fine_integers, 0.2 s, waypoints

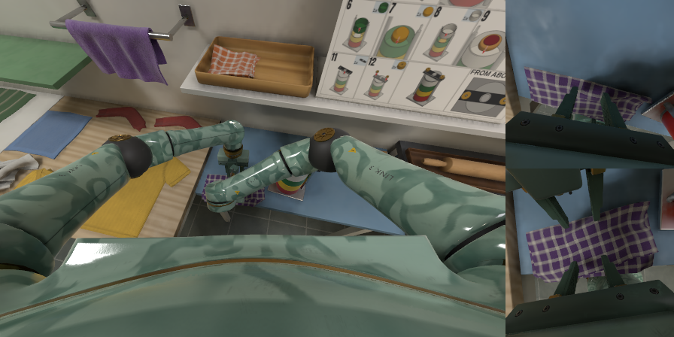R 337 78 35, 37 -3 -93, -8 -100 0, 42. L 422 70 37, -25 3 -97, -9 -100 -1, 43. Base. Camera 105 0 662, 48 0 -88, -1 -100 0
33712,7826,3470,30702,-1297,5828,4235,42187,7010,3688,-30983,1330,3886,4323,0,0,0

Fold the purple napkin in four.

33781,7833,3035,30704,-1297,5828,4235,42011,7031,3157,-31020,1266,3873,4322,2,16,10
